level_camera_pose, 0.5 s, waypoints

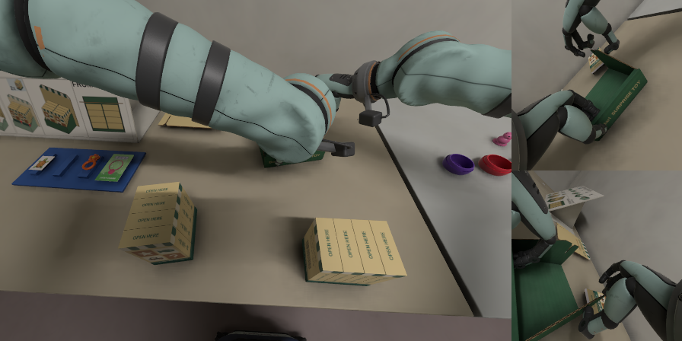R 116 257 363, -24 94 24, -65 -34 68, 30, tips 13 10 91, 13 68 91, 6 37 63. L 40 302 261, -1 100 0, 7 0 -100, 1, tips 12 -33 103, 18 -46 104, 3 -45 103. Base. Head 3 29. Camera 326, -2 80 61, 100 2 0
R529564341476594524435466568030t500500500i500500500m500500500 L510575315499600500507500400001t500500500i500500500m500500500 B500500500 E500500

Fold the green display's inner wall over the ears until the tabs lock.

L510575315499600500507500400000t503484493i499511495m501506498
